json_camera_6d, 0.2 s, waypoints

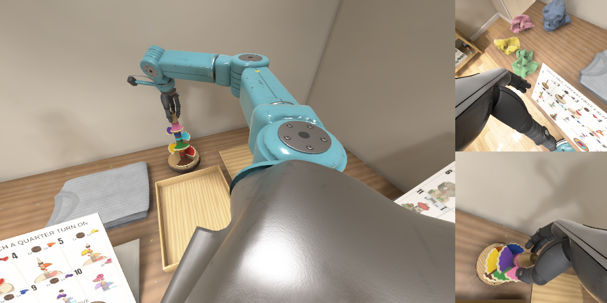R -219 -139 684, -1 88 48, 7 -48 87, 40, tips 15 20 124, 24 75 126, 7 74 125. L -545 184 131, 42 44 79, 88 -42 -24, 96, tips 15 12 123, 21 -106 124, 4 -106 125. Base. Head -71 43. Camera 629, 0 -73 -69
{"right": {"position": [-0.219, -0.139, 0.684], "rotation": [-0.997, -0.039, 0.060, 0.072, -0.480, 0.874], "gripper": 0.040, "thumb": [0.015, 0.020, 0.124], "index": [0.024, 0.075, 0.126], "middle": [0.007, 0.074, 0.125]}, "left": {"position": [-0.545, 0.184, 0.131], "rotation": [-0.228, -0.794, 0.564, 0.877, -0.419, -0.235], "gripper": 0.096, "thumb": [0.015, 0.012, 0.123], "index": [0.021, -0.106, 0.124], "middle": [0.004, -0.106, 0.125]}, "base": [0.000, 0.000, 0.000], "head": [-1.234, 0.756]}

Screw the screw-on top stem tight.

{"right": {"position": [-0.219, -0.140, 0.685], "rotation": [-0.917, 0.277, -0.288, -0.373, -0.336, 0.865], "gripper": 0.040, "thumb": [0.016, 0.020, 0.124], "index": [0.024, 0.074, 0.126], "middle": [0.007, 0.074, 0.125]}, "left": {"position": [-0.545, 0.184, 0.131], "rotation": [-0.228, -0.793, 0.564, 0.877, -0.419, -0.235], "gripper": 0.096, "thumb": [0.015, 0.012, 0.123], "index": [0.021, -0.106, 0.124], "middle": [0.004, -0.106, 0.125]}, "base": [0.000, 0.000, 0.000], "head": [-1.232, 0.756]}
